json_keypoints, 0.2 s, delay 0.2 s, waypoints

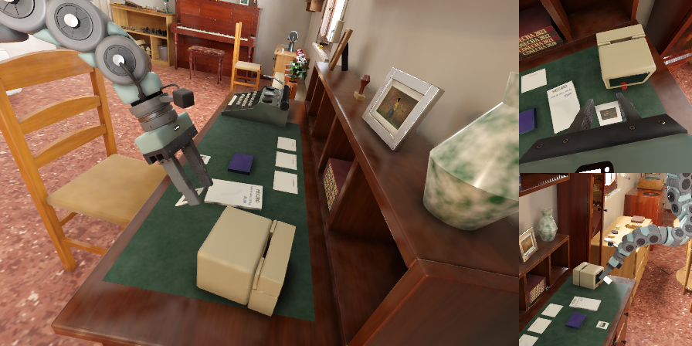R 337 -315 116, -6 -51 -86, -99 12 0, 49. Camera -47 -429 435, 84 0 -55, 11 -98 15
{"arm": {"points": [344.5, -253.7, 218.3, 371.7, -319.3, 115.6, 302.8, -311.1, 115.5]}}

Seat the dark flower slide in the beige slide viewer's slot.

{"arm": {"points": [297.4, -279.6, 238.2, 315.0, -373.2, 158.1, 249.5, -361.7, 157.8]}}
